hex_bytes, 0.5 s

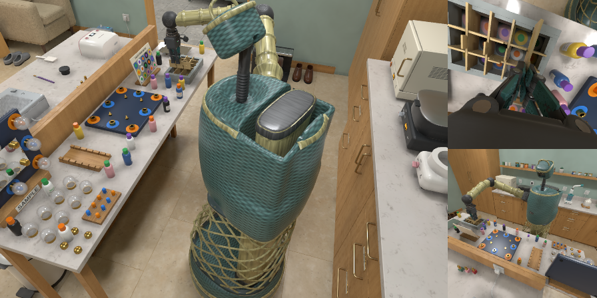R -257 903 1646, 4 100 -2, -28 0 -96, 3. Base. Camera 1015, 2 70 71, 100 -2 0

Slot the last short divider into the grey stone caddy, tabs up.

7E07FE8D280C805801FFF800800800
